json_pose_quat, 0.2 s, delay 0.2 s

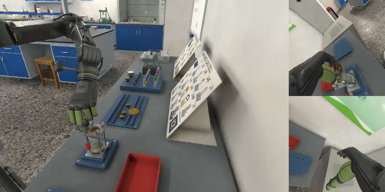R 501 -148 424, 0 0 -100, 100 0 0, 96, tips 15 -12 123, 21 106 124, 4 106 125, -13 107 122, -28 104 102. L 445 236 136, 13 -4 -99, -37 93 -8, 10, tips 16 -35 123, 24 -61 125, 6 -59 125, -10 -43 56, -22 -42 51. Base. Camera 787 -55 467, -38 79 -48, 90 44 1
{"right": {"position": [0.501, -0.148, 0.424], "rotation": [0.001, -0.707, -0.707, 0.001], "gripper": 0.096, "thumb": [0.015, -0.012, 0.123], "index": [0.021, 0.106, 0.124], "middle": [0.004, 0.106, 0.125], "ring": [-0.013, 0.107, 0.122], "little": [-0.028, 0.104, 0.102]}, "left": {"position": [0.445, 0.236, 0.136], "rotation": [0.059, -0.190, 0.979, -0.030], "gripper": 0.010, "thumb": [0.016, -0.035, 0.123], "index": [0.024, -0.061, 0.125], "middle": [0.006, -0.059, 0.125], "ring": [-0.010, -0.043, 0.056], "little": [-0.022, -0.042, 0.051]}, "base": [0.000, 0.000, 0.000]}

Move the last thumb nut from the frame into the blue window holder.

{"right": {"position": [0.502, -0.149, 0.423], "rotation": [0.002, -0.707, -0.707, 0.001]}, "left": {"position": [0.444, 0.235, 0.136], "rotation": [0.063, -0.411, 0.910, -0.015], "gripper": 0.000, "thumb": [0.017, -0.049, 0.119], "index": [0.022, -0.052, 0.122], "middle": [0.005, -0.051, 0.122], "ring": [-0.011, -0.042, 0.056]}}
